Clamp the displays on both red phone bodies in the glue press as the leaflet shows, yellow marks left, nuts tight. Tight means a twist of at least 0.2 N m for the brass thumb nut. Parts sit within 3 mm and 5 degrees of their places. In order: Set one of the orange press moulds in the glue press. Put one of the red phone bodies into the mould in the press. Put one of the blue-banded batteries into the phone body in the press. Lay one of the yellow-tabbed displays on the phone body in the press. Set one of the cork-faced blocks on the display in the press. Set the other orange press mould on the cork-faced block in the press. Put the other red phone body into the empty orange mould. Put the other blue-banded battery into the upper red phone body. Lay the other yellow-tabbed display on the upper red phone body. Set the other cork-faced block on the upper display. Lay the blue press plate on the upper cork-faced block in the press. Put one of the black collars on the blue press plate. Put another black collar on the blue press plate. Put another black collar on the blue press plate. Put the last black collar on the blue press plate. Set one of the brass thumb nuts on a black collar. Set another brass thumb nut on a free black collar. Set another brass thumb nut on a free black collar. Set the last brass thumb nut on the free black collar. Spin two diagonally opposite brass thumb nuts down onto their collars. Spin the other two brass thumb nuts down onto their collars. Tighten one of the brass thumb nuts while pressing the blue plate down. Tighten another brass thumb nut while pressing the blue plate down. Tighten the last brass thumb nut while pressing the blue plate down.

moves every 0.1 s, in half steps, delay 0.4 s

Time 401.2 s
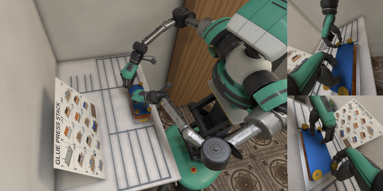C551 R492717444500600499441500419016t511530624i524561624m505562625r490541557l479541552e563655522 L505718412493600506574509434037t515479624i524427625m506427626r490460566l479461559e566661318

hold
R496500501500508500500
R496502501500528500500
R496502501500544500500t501525490
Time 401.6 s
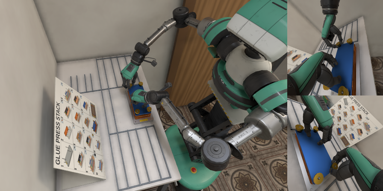C551 R492717443501600499432500427015t517531624i523559624m506562625r490542556l478542551e563655522 L505718412493600507574510434037t515479624i524427625m506427626r490460566l479461559e566661318

R495500503500552500500
R493500503500554500500
R491500504500554500500t506524491i499494498m499483492
R491500504502554500500
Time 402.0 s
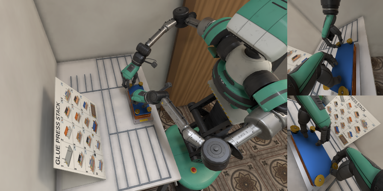C551 R492717443500600499424500436015t516531624i523559624m506563626r490543556l478542551e564655523 L505718412493600506574510434037t515479624i524427625m506427626r490460566l479461559e566661318

R493500505502554498500t510525491i499496498m499482492
R493500505500548500500
R493500505500536500500t513525491i498495498
R495500507502526500500t506526490i498494498m499480491
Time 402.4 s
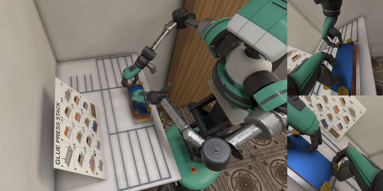C551 R492717443500600499405500468015t510531623i523558624m506564626r490543556l478542551e563657522 L505718412493600507574510434037t515479624i524427625m506427626r490460566l479461559e566661318

R494500509502520498500
R496502511502520498500t500523491m499479490
R498500512502520498500t493513495i499495498m499480491
R500502512502516498500t493510496i500495499m499485494
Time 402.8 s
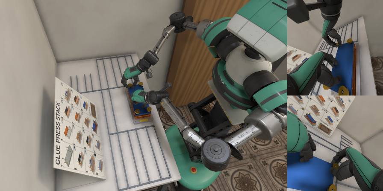C551 R492717442500600498400500494013t517533623i523556623m506564626r490543556l478542551e560660518 L505718412493600507574510434036t516479624i524427625m506427626r490460566l479461559e566661318

Rt493502499i500496499m499488495
Rt492500500i500498499m499490496 L502518502
Rt492496502i500499500m499491497 Lt500499500
R504502511500502498500t491493503i500501500m499493497
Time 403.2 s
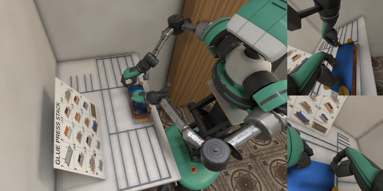C551 R490717442499600499400500509000t525549619i522555623m507560625r490543556l478542551e558662516 L505718412493600507574510434037t516479624i524427625m506427626r490460566l479461559e566661318

Rt491492503m500494497 Lt500499501
Rt491491504i500501500m500495498
R506502509t491490504m500496498r500500501l500499501 Lt500499501
R506496509t491485504i501505501m500501499r500498502
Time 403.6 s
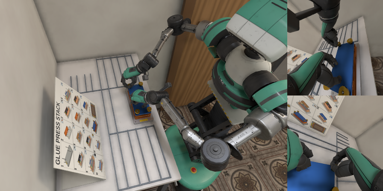C551 R490717442499600499401499511000t525548619i523557624m506560626r490543556l478542551e557663515 L505718412493600507574509434037t516479624i524427625m506427626r490460566l479461559e566661318

R506490509t490478504i501510501m500508499r500497508l501498505 Lt499499500
R504486509t490476504i501513501m500511499r500498505
R504488509502496498500t489478503i500510500m500510500r500499504
R499488504502480498500t494487501r500500502l500500502
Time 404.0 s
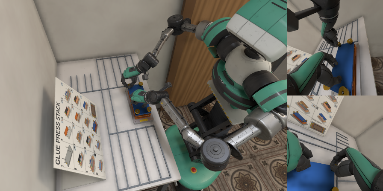C551 R490717442499600498401499512000t525546620i523559625m507561626r490543556l478542551e557663515 L505718412493600507574510434037t516479625i524427625m506427626r490460566l479461559e566661318

R498492502500464498500t499496500r500500502
R498498502500444500500t501500500r500500502l500500502 Lt502498500
R499502504500430500500t501502500r500500502 Lt502498500
R499502506500426500500r500500502l500500502 Lt502498500
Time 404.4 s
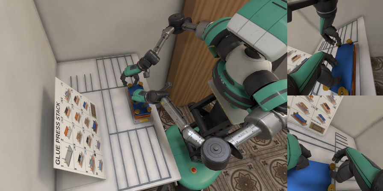C551 R492714444500600499400500509035t515522624i524572625m507572625r490540562l479540556e558662516 L505718412493600506574510434038t513480624i524427625m506427626r490460566l479461559e566661318

R499502506500424500500
R499502504500424500500
R497502504500426500500l501499501e498488502
R497500504500426500500 Lt502498500
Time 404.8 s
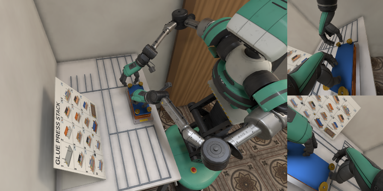C551 R492713444500600500406500467038t515520624i524573625m507573625r490540565l478540558e562657521 L505718412493600507574510434037t514479624i524427625m506427626r490460566l479461559e566661318

R497502504500432500500
R500512500500452500500
R498520500500474500500 Lt502498501
R500526502
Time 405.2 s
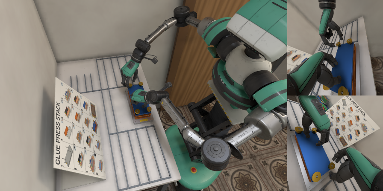C551 R492713444500600501431500427038t515520624i524573625m507573625r490540566l478540559e564654523 L505718412493600506574510434037t514479624i524427625m506427626r490460566l479461559e566661318

R498524502
R498514500 Lt503498500
hold
hold
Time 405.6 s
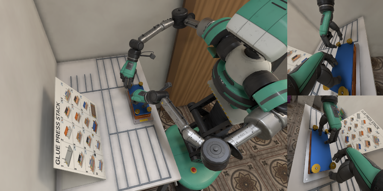C551 R492715445499600501462500407038t515520624i524573625m507573625r490540566l479539560e562655521 L505718412493600507574510434037t515479624i524427625m506427626r490460566l479461559e566661318

hold
R496500497498500498500t500504500i500497500m500496500
R495498493496500497500t500509500i500491500m500491500
Rt500512500i500489500m500488500
Rt500503500i500497500m500498500
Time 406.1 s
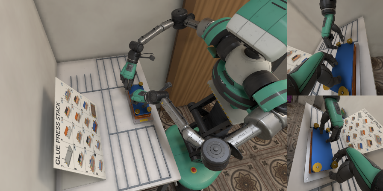C551 R492718445499600501462500407038t515520624i524573625m507573625r490540566l479539560e562656521 L505718412493600506574510434037t515479624i524427625m506427626r490460566l479461559e566661318

Rt501509498i499497499m499497499r500500499l500500499
Rt502522492i499492497m499491495r500500497l500500497
Rt504534485i498485494m499484492
R496502497498512498500t504533485i498485495r500500497l501500497 L500518500
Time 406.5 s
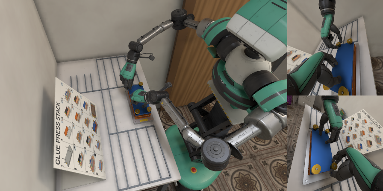C551 R492717444500600499462499407023t515527624i524566625m507565625r490540566l479539560e561657520 L505718412493600506574510434037t515479624i524427625m506427626r490460566l479461559e566661318

R496500497498524498500t505534485i497484494m499484493r500500497l501501498
R496500497500530500500l501501498
R496500497500530502500r500500497l500500498
R496500497500520500500t508534484l500500498
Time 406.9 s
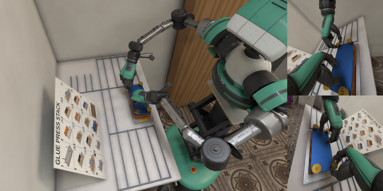C551 R492717444500600499462499407017t515531623i524563624m506563624r490540564l479539557e561657520 L505718412493600506574510434037t515479624i524427625m506427626r490460566l479461559e566661318

Rr500501497l500500498
L500520502
Rt510534484r500501498l500501498
L500520500
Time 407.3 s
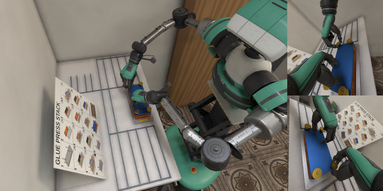C551 R492717444501600499444499417016t511531623i523562624m505563624r490540560l479540554e563656522 L505718412493600506574510434037t515479624i524427625m506427626r490460566l479461559e566661318

R494500499500508500500t511534485i498486495r499501498 Lt503498501
R494500499500516500500
hold
Rt509533485m500485493r500502499l500501499
Rt502530487i499488496m500485494
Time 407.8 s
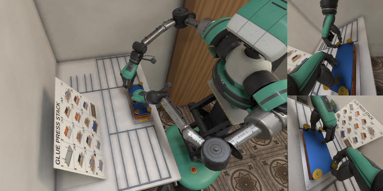C551 R492717444501600499443500418016t511531623i523562624m505563624r490541557l479541552e563655522 L505718412493600506574510434037t515479624i524427625m506427626r490460566l479461559e566661318

Rt501529487i499489496m500486494
R494500501500506500500t500528488 Lt503500500
R494502501500524500500t500527488i498490496
R494502501500544500500m500487494
R494500501500554500500t500526489i498491497
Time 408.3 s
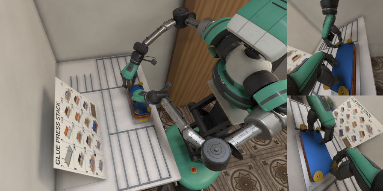C551 R492717443501600499438500422014t519532624i523560624m505563624r490543556l478541551e563655522 L505718412493600506574510434036t515478625i524427625m506427626r490460566l479461559e566661318

R491500502500556500500
R491502504500558502500t505528488m499484493
R491502504500558502500
R489500506500558500500t509529488i499494498m499482493
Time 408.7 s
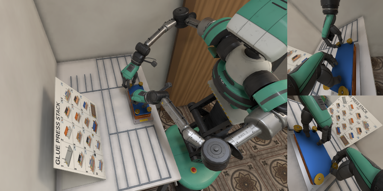C551 R492717443501600499430500429015t517532624i523560624m505563624r490543556l478542551e564655523 L505718412493600506574510434037t515479624i524427625m506427626r490460566l479461559e566661318

R498502502500486500500 Lt502501501
Rt513529488
hold
Ri498491496m500482492
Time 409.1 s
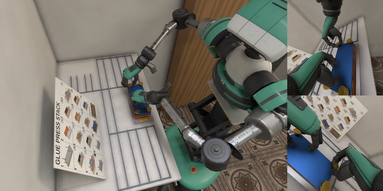C551 R492718443500600499406500466015t509532623i523558623m506566625r490543556l478542551e563657522 L505718412493600507574510434036t515478624i524427625m506427626r490460566l479461559e566661318

hold
R496502499500504498500t509527488m500483492
R492500500500514498500 Lt503500500
R490500500500518500500t510528488m500482492
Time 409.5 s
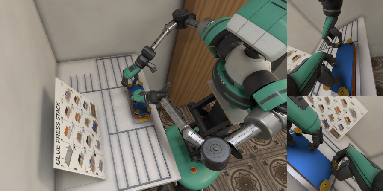C551 R492718443500600498408499460015t512532623i524559624m505565625r490543556l478542551e564657522 L505718412493600506574510434038t515480625i524427625m506427626r490460566l479461559e566661318

R492500500502512500500t511530487
Rt512532486
hold
hold
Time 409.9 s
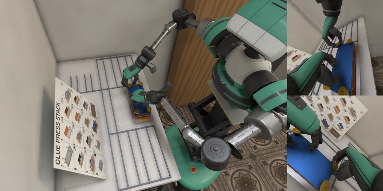C551 R492718443501600499407500464015t512532623i524559624m506565625r490543556l478542551e563657522 L505718412493600506574510434037t515479625i524427625m506427626r490460566l479461559e566661318

R492500500500510500500
R491498502500516500500
Rt513531486
R491500502
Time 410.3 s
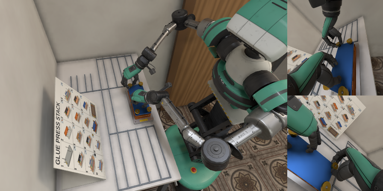C551 R492718443501600500405500468015t512531623i524559623m506564625r490543556l478542551e563658521 L505718412493600506574510434037t515479624i524427625m506427626r490460566l479461559e566661318

Rt501527488i498491497m499479490
R496500507500502500500t492515493i498492497m499484493
R501500506t494509497m499487494
R503496507t494504499i499492498m499491496r500499501l500500501
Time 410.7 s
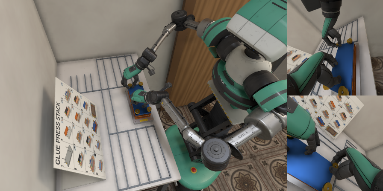C551 R492717442501600499404501473005t525540621i523556623m506564625r490543556l478542551e562659520 L505718412493600507574510434037t516479624i524427625m506427626r490460566l479461559e566661318

R503490507t492489504i501502500m500501499r500499502l501498503 Lt501499501
R503484507t490474507i501512502m501511501r500496506l501498507 L502518502
R503480507t489470507i501514501m501513501r500498509l501498507 Lt500499501
R500482508500496500500t487468506m501512501
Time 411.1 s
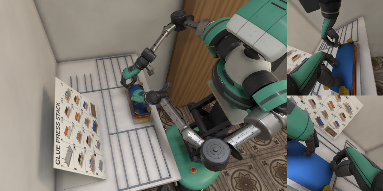C551 R491717442500600499403500474000t527552617i522558623m506559624r490543556l478542551e562659520 L505718412493600507574510434037t516479624i524427625m506427626r490460566l479461559e566661318

R499488506500486500500t490475502m500506500r500500504l500499503
R495492503500466500500t497493500m500501500r500500502
R496498501500444498500t501502500l500500501
R497500504500432498500t503506500
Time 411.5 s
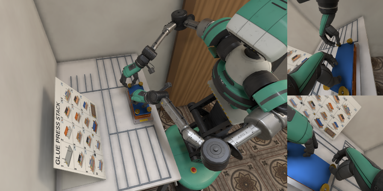C551 R492714443500600499403500474026t519529623i523570625m506570625r490540563l479539557e562658521 L505718412493600507574510434037t515479625i524427625m506427626r490460566l479461559e566661318

R497500504500426500500 Lt502499500
R497502504500424502500t501502500
R496500501498424502500
R498500502498424500500 Lt503499500
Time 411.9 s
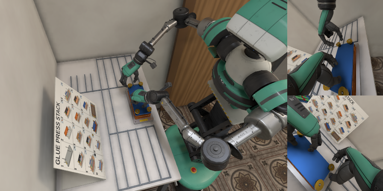C551 R491712443501600500415501447040t514518624i524573625m506573625r490540566l478539560e564655522 L505718412493600507574510434037t515479625i524427625m506427626r490460566l479461559e566661318

R498500502498424500500
R498502502500424500500e462516466
R498502502500424500500
R498502502500424500500 Lt502498501
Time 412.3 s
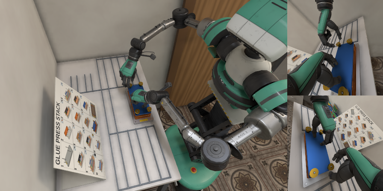C551 R491712444501600500455500410037t515520624i524573625m506573625r490540566l478539560e563656522 L505718412493600506574510434037t515479624i524427625m506427626r490460566l479461559e566661318

R498502502500424500500
R498506502500438500500
R498516502500462500500 L500520500
R498524502502484500500
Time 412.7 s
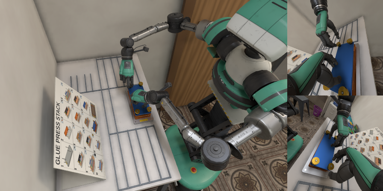C551 R491712444501600499509499400037t515520624i524573625m506573625r490540566l478539560e555659515 L505718412493600506574510434037t515480624i524427625m506427626r490460566l479461559e566661318

R498526502
R498520502
R498510502
L500518500
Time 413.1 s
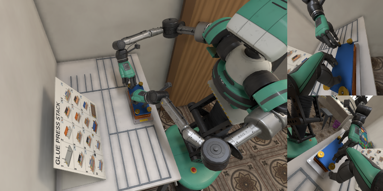C551 R491714444501600499545499411037t515520624i524573625m506573625r490540566l478539560e548662506 L505718412493600507574510434037t515479625i524427625m506427626r490460566l479461559e566661318

hold
Lt503499500
hold
hold
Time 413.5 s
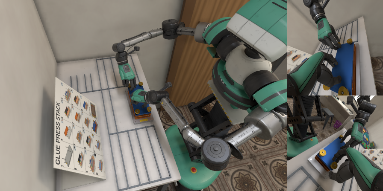C551 R491717444501600500546500411037t515520624i524573625m506573625r490540566l478539560e547664505 L505718412493600506574510434037t515479625i524427625m506427626r490460566l479461559e566661318

hold
Lt502499500
hold
L500518500
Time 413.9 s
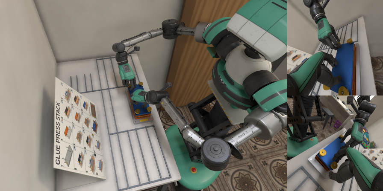C551 R491717445501600500546500411037t515520624i524573625m506573625r490540566l478539560e547664505 L505718412493600506574510434037t515479625i524427625m506427626r490460566l479461559e566661318

Rt500502500i500499500m500498500
R500502498t500507500i500493500m500492500
R501502494498500498500t500511500i500489500m500488500
Rt500511500i500489500
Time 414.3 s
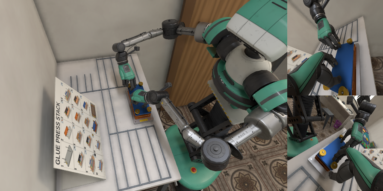C551 R491717445501600500546500411037t515520624i524573625m506573625r490540566l478539560e547664505 L505718412493600506574510434037t515479624i524427625m506427626r490460566l479461559e566661318

Rt500507499i500498500m500497499r500500499
Rt502518494i499495498m499493496r500500497l501500497
Rt503529488i498489495m499488493
Rt504533485i498486494m499485492r500500497
